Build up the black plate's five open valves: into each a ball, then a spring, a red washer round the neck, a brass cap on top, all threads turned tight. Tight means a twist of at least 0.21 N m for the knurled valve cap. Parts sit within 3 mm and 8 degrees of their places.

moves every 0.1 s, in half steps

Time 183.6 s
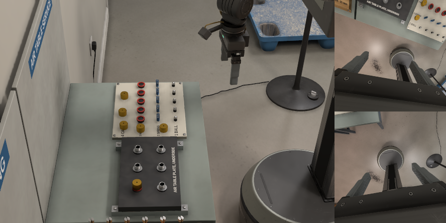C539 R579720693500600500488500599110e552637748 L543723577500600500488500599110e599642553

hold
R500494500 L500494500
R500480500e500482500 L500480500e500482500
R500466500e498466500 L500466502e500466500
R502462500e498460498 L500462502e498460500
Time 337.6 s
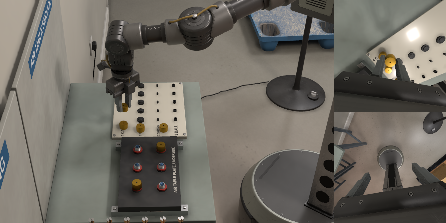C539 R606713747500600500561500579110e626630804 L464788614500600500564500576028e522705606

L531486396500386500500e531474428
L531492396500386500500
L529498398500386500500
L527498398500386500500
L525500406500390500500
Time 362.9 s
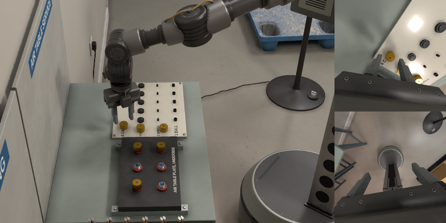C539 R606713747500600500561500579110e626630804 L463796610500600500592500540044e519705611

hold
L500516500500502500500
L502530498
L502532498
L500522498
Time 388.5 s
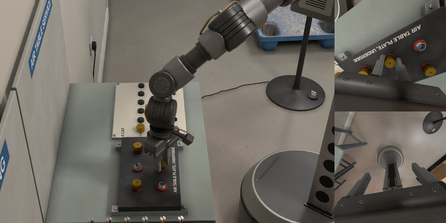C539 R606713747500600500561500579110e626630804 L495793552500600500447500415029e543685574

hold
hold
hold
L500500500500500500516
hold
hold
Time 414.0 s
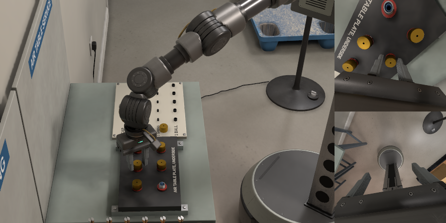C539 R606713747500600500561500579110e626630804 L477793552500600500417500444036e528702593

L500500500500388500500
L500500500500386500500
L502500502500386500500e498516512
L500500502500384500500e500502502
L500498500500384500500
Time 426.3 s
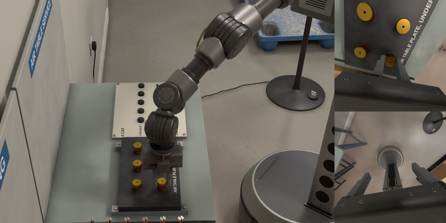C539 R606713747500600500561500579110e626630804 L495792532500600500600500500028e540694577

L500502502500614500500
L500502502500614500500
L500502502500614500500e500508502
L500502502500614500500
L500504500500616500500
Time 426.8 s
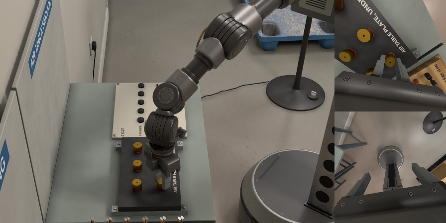C539 R606713747500600500561500579110e626629804 L495792532500600500550500414028e540694577

L500502502500616500500
L500502500500616500500
L500502500500614500500
L500502500500616500500e500510502
L500502500500614500500
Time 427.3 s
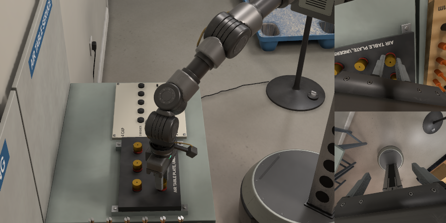C539 R606713747500600500561500579110e626630804 L495792532500600500450500413028e540694577

L500502500500616500500
L500502500500614500500
L500502500500616500500
L500502500500606500500
L500502500500568500500
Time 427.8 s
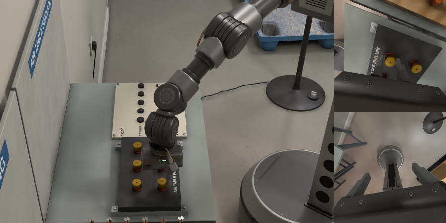C539 R606713747500600500561500579110e626630804 L495792532500600500400500497028e540693577

hold
L500502500500504500500
hold
L500500500
hold
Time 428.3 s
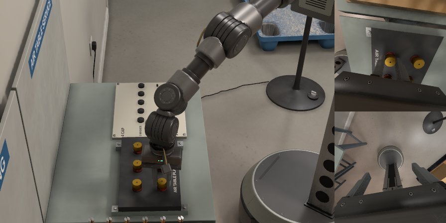C539 R606713747500600500561500579110e626630804 L495792532500600500400500510028e540693577

hold
hold
L500502500500476500510
L500502500500448500508
L500502500500420500500
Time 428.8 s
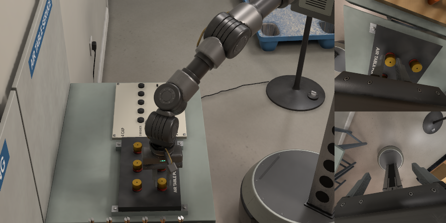C539 R606713747500600500561500579110e626630804 L495792532500600500401500485028e540693577

L500504500500398500500
L500504500500386500500
L500504500500384498500
L500504500500384498500
L500502500500386500500
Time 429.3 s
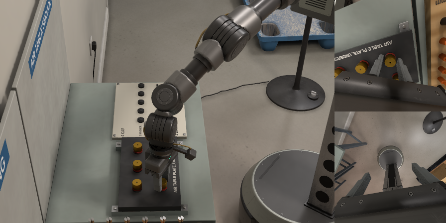C539 R606713747500600500561500579110e626630804 L495793532501600500461500408036e539696578

L500498502500384500500
L502496500498386500500
L502498500498386500500
L500500500500386500500
L500502500500386500500e492528516
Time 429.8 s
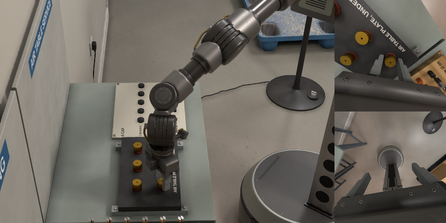C539 R606713747500600500561500579110e626630804 L495792532500600500560500420036e539700580

L500502500500386500500
L500498500500386500500
L502498502500388500500
L502500502500386498500e496512510
L500500500500386498500e500498500
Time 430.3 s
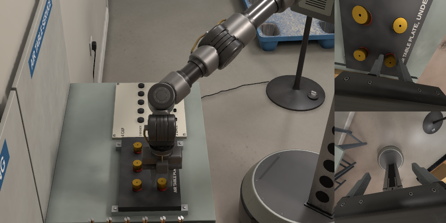C539 R606713747500600500561500579110e626629804 L495792532500600500599500512036e537707584

L500500500500386500500
L500500500500384500500e500500500
L502500502500384500500e500494496
L502498500498386500500
L500500502500386500500e500500500
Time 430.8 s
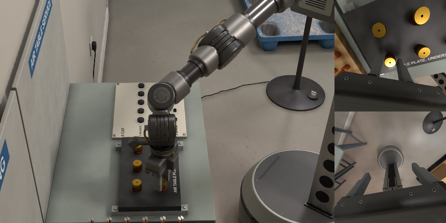C539 R606713747500600500561500579110e626630804 L495793532500600500539500592036e537707584

L500500500500386500500
L502498498500384500500e500496498
L500500502500386500500e500496498
L500498500500386500500
L500500502500392500500e500496498
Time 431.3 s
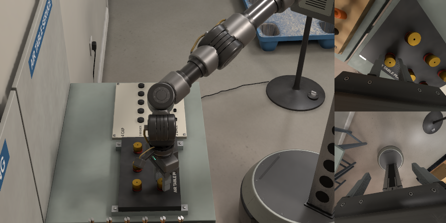C539 R606713747500600500561500579110e626630804 L495793532500600500441500580036e537707584

L500500500500432500500
L500498498500474500500
hold
hold
L500500500500524500485
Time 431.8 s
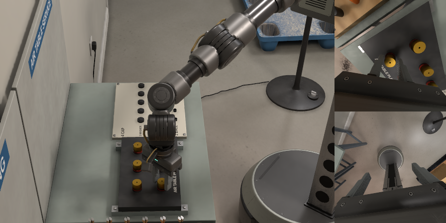C539 R606713747500600500561500579110e626630804 L495792532500600500426500568036e537706584

L500500500500550500500
L502498500500580500500
L500498502500602500500
L500498502500614500500
L500498502502616500492
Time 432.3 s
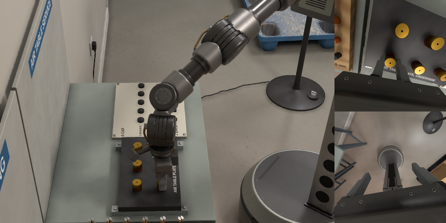C539 R606713747500600500561500579110e626630804 L495793532500600500501500600028e539700580

L502498500502616500500
L500498500500614500500
L500498500500614500500
L500498500500614500500
L500498500500614500500
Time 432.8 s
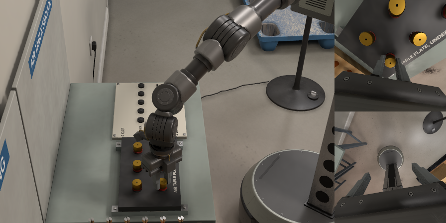C539 R606713747500600500561500579110e626630804 L495793532500600500587500550028e540696578

L500498500500614500500
L500498500500614500500
L500498500500616500500
L500498500500614500500
L500498500500614500500
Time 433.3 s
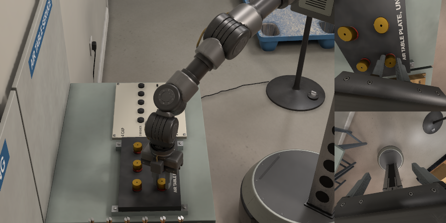C539 R606713747500600500561500579110e626630804 L495793532500600500587500450028e540694577

L500498500500614500500
L500498500500616500500
L500498500500614500500e500510502
L500498500500614500500
L500498500500616500500
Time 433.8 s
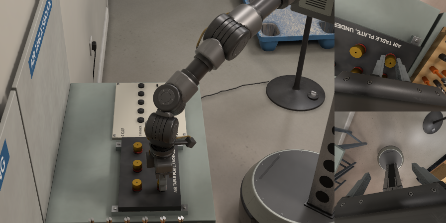C539 R606713747500600500561500579110e626629804 L496793532500600500501500400028e540695577

L500498502500616500500
L500498502500614500500
L500498502500614500500
L500498502500616500500
L500498502500614500500
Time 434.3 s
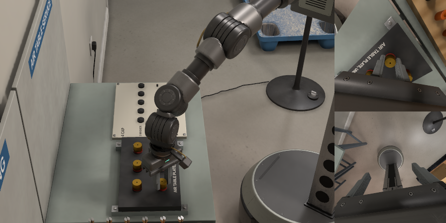C539 R606713747500600500561500579110e626629804 L495793532500600500413500450028e540693577

L500498502500614500500
L500498502500606500500
L500498502500568500500
L500498502500526500500
hold
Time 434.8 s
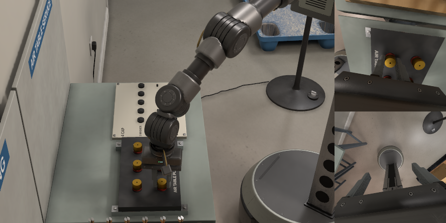C539 R606713747500600500561500579110e626629804 L495793532500600500400500509028e540693577

hold
L500498502500476500510
L500498502500448500508
L500498502500420500500
L500498502500398500500
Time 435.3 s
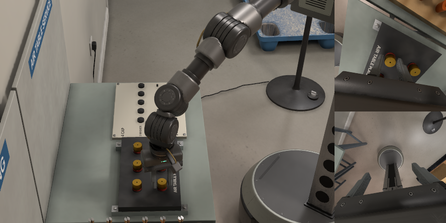C539 R606713747500600500561500579110e626629804 L495793533500600500406500467036e540693577

L502498500500386500500
L502500498500386500500
L500500498500386500500e500516504
L500500500500386500500
L502500500500386500500
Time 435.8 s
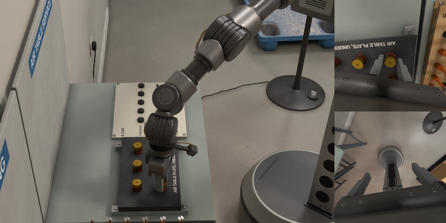C539 R606713747500600500561500579110e625629804 L495793532500600500481500402036e540696578

L500500502500384500500
L500500500500386500500
L500498500500388500500e494520510
L500498500500386498500e492522514
L500500500500386498500e490532520
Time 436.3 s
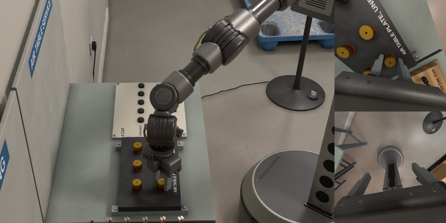C539 R606713747500600500561500579110e625629804 L495793532500600500576500434036e539700580

L500500502500384500500
L502500502498386500500
L502498500500386500500e494518514
L502500500500388500500
L500500500500386500500e502502500
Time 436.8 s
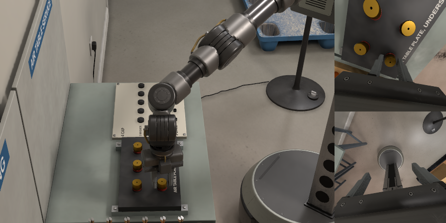C539 R606713747500600500561500579110e626629804 L496793532500600500595500532036e537707584

L500502502500386498500
L500498498500386500500e500496498
L500500502500386500500
L500498500500384500500e500496498
L500500502500386500500e500492496
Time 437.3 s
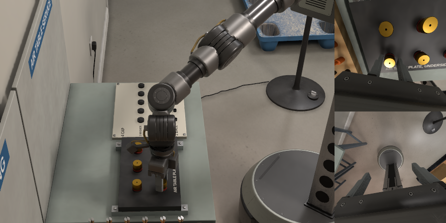C539 R606713747500600500561500579110e626629804 L495793532500600500520500598036e537707584

L502498498500386500500
L502500500500384500500e500500500
L500500502500386500500
L500498500500394500500e500496498
L500500502500432500500
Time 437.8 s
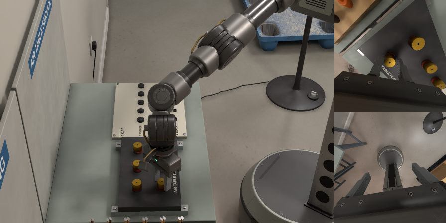C539 R606713747500600500561500579110e626629804 L495793532500600500429500570036e537707584

L500498498500474500500
hold
hold
L500500500500524500485
L500498500500550500500
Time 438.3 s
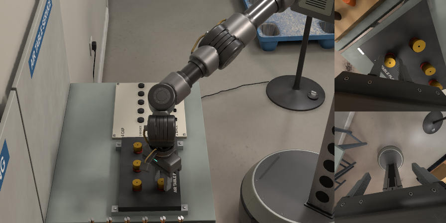C539 R606713747500600500561500579110e626629804 L495793532500600500433500574029e537707584

L502498500500580500500
L500498500500602500500
L500498500500612500500
L500498500500614500500
L500498502500616500490
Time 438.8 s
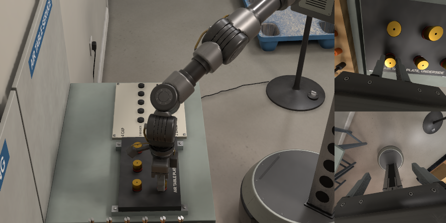C539 R606713747500600500561500579110e626629804 L495793532500600500522500598028e539699579

L500498502500614500500
L500498500502612500500
L500498500502614500500
L500498500500614500500
L500498500500616500500
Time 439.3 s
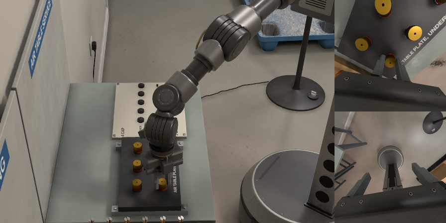C539 R606713747500600500561500579110e626629804 L495793532500600500595500531028e540696578

L500498500500616500500
L500498500500614500500
L500498500500614500500
L500498500500616500500
L500498500500614500500
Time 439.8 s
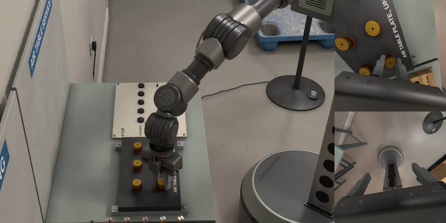C539 R606713747500600500561500579110e626629804 L495793532500600500574500433028e540694578

L500498500502614500500e502502500
L500498500502614500500
L500498500500614502500e502504498
L500498502500616502500
L500498502500614500500
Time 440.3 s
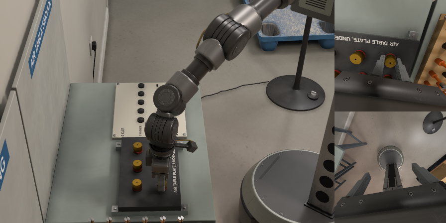C539 R606713747500600500561500579110e626629804 L495793532500600500479500402028e540695577

L500498502500616500500
L500498502502614500500
L500498502502614500500
L500498502500614500500e498502500
L500498502500616500500
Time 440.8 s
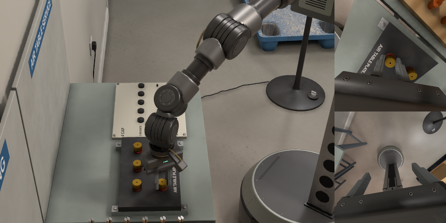C539 R606713747500600500561500579110e626630804 L495793532500600500405500468028e540694577

L500498502502608500500
L500498502502568500500
L500498502500526500500
hold
hold
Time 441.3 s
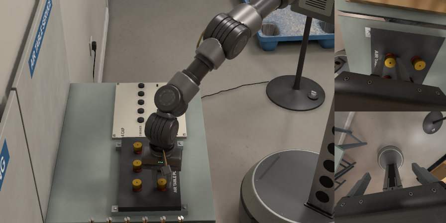C539 R606713747500600500561500579110e626630804 L495793532500600500400500509028e540694577

L500498502500476500510
L500498502500450500508
L500498502500418500500
L502498500500396500500
L502498500500386500500
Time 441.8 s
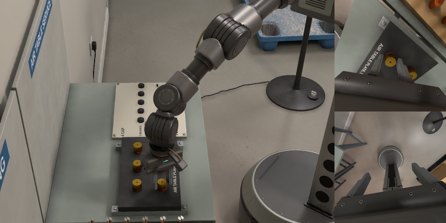C539 R606713747500600500561500579110e626630804 L495793533500600500415500448036e540695577

L500500498500384500500
L500500498500386500500
L502500500500388500500
L500498500500386500500
L500500502500384500500e494526512
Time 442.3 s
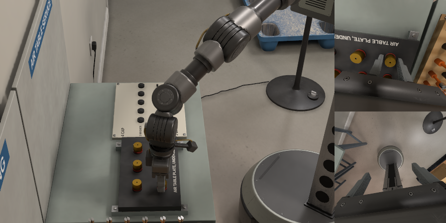C539 R606713747500600500561500579110e626630804 L495793532500600500502500400036e540697578

L500500502500386498500
L502500500500386498500
L500500502500386500500
L502500500500386500500
L502500500500386500500e496514510
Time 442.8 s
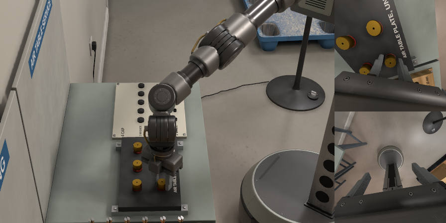C539 R606713747500600500561500579110e626629804 L495793532500600501587500451036e537707584

L500498500498386498500
L500500502500386498500e498500502
L500502502500386500500e502496496
L500498498500384500500
L502498500500392500500e500496498
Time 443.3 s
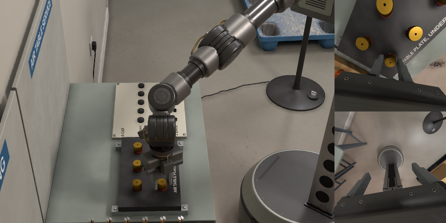C539 R606713747500600500561500579110e626630804 L495793532500600500586500551036e537707584

L502500502500434500500
L500498500500474500500
hold
hold
L500500500500524500485
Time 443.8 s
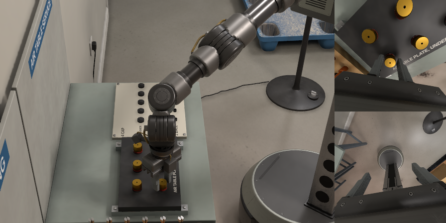C539 R606713747500600500561500579110e626629804 L495793532500600500575500567036e537707584

L502500500500552500500
L502500500500580500500
L500498500500600500500
L500498500500612500500
L500498500500616500500
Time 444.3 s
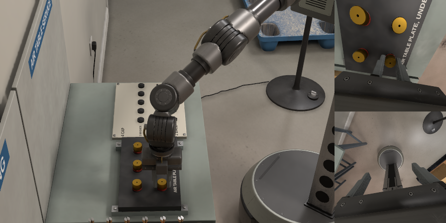C539 R606713747500600500561500579110e626630804 L495793532500600500599500490028e539701580

L500498500500614500492
L500498500500616502500
L500498500500614500500
L500498500500614500500
L500498500502614500500
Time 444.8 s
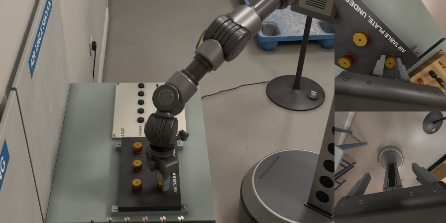C539 R606713747500600500561500579110e626630804 L496793532500600500541500409028e540696578

L500498500502614500500
L500498500500614500500
L500498502500616502500
L500498502502614500500
L500498502502614500500
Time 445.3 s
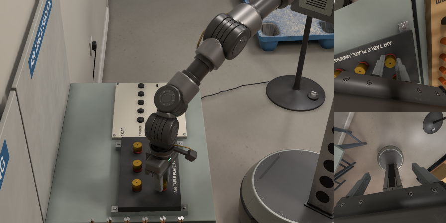C539 R606713747500600500561500579110e626629804 L496793532500600500442500419028e540694577

L500498502500616500500e500508502
L500498502500616500500
L500498502502614500500
L500498502502606500500
L500498502500500500500
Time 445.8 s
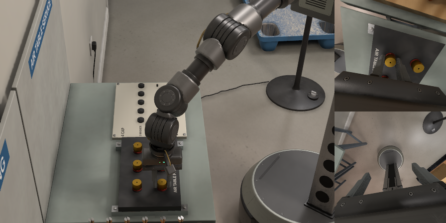C539 R606713747500600500561500579110e625629804 L495793532500600500400500499029e540695577

hold
hold
hold
hold
L500500498500500500540
L500500498500500500540
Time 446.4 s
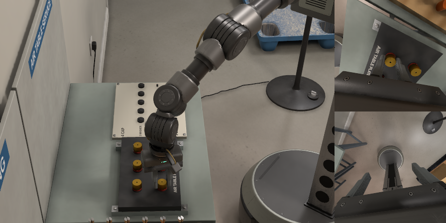C539 R606713747500600500561500579110e625629804 L495793533500600500402500478028e540695578

L500500498500500500540
L502500500500500500536
hold
hold
hold
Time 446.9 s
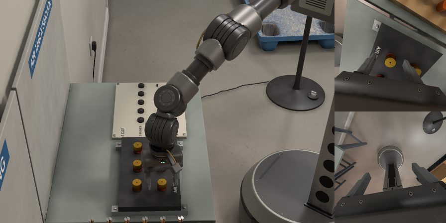C539 R606713747500600500561500579110e625629804 L495793532500600500402500478070e540695577

L500488500500498500500
L498472500500492500500
L500448500498480500500
L506422504498468500500
L518408512500458500500
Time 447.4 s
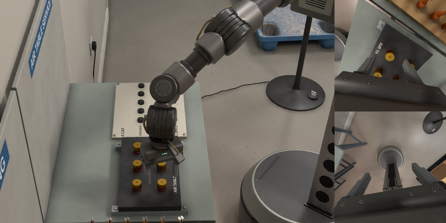C539 R606713747500600500561500579110e625629804 L495783532500600499406499465070e541688575

L534408524502452500500
L554420535502452498500e591450433
L568434543502452498500e609450431
L570452545500452500500e601448447
L566472547500452500500e586452461
